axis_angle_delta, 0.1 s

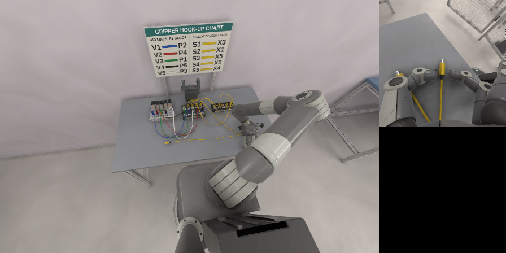R 351 -384 860, -51 -47 -72, -77 62 13, 23, tips 0 -24 157, 30 125 157, 0 22 160, -30 125 157. Base. Camera 7 147 1763, 51 -8 -86, -15 -99 0

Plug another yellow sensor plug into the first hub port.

position: -0.1 0.1 -0.2; rotation: 0.86 0.50 0.04 0.3; gripper: 2.4; thumb: 0.0 -0.2 0.1; index: 0.0 0.1 0.0; middle: 0.0 0.0 0.0; ring: 0.0 0.0 -0.1
base: 0.0 0.0 0.0
